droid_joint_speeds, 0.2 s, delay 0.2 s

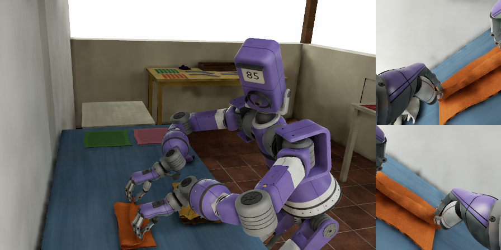R joints 102 43 -95 116 13 -73 89, 572 -104 846, 33 0 -94, 94 0 33, 1, tips 16 43 122, 20 59 126, 4 59 126, -13 53 121. L joints 107 43 -100 116 13 -71 93, 572 104 846, 33 0 -94, -94 0 -33, 0, tips 17 -44 121, 21 -59 125, 4 -57 124, -13 -53 122. Torso joints 371. Base. Camera 715 1058 1560, -27 -91 -32, -96 27 5

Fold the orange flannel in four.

[0.01, -0.01, -0.09, -0.01, -0.06, 0.01, 0.09, 1.00, 0.000, 0.000, 0.000, 0.000, 0.000, 0.000, 0.000, 0.000, 0.000, 0.000, 0.000, 0.000, -0.06, -0.01, -0.01, -0.01, -0.07, 0.00, 0.03, 1.00, 0.000, 0.000, 0.000, 0.000, 0.000, 0.000, 0.000, 0.000, 0.000, 0.000, 0.000, 0.000, -0.001, 0.000, 0.000, 0.00]
